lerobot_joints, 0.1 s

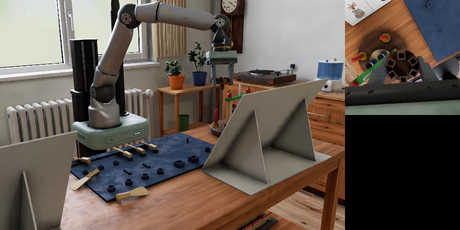R joints -9 26 31 80 -25 74 70, 549 255 220, 18 -10 -98, -45 -89 0, 57. Torso joints 435. Base. Camera 1387 -678 431, -75 61 -26, 63 77 -1
{"j1.pos": -8.8, "j2.pos": 25.6, "j3.pos": 31.5, "j4.pos": 79.6, "j5.pos": -24.8, "j6.pos": 74.1, "j7.pos": 69.7, "grip.pos": 52, "t1.pos": 435.2, "forward.pos": 0.0, "left.pos": 0.0, "turn_left.pos": 0.0}

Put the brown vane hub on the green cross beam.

{"j1.pos": -16.1, "j2.pos": 31.1, "j3.pos": 31.2, "j4.pos": 66.8, "j5.pos": -26.7, "j6.pos": 82.2, "j7.pos": 71.4, "grip.pos": 43, "t1.pos": 435.2, "forward.pos": 0.0, "left.pos": 0.1, "turn_left.pos": 0.0}
